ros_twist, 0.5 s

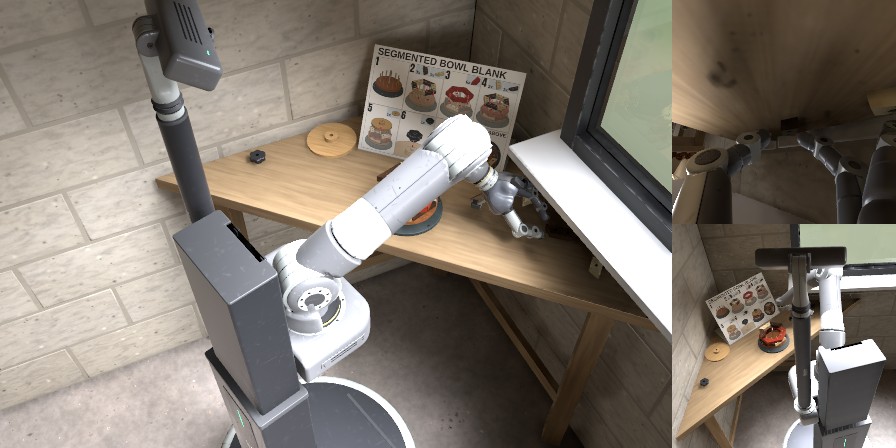R 697 -91 39, 43 -65 -62, 87 49 8, 36, tips 0 -30 176, 30 124 158, 0 28 178, -30 124 157. Base. Camera -348 -732 1355, 37 55 -75, 79 -61 -6

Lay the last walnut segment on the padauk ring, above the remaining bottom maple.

twist: {linear: {x: 0.023, y: -0.010, z: -0.006}, angular: {x: -0.06, y: -0.04, z: 0.07}}
gripper: {position: 0.035}
thumb: {thumb_x: 0.000, thumb_y: 0.000, thumb_z: 0.000}
index: {index_x: 0.000, index_y: 0.000, index_z: 0.000}
middle: {middle_x: 0.000, middle_y: 0.000, middle_z: 0.000}
ring: {ring_x: 0.000, ring_y: 0.000, ring_z: 0.000}
cmd_vel: {linear: {x: 0.000, y: 0.000}, angular: {z: 0.000}}
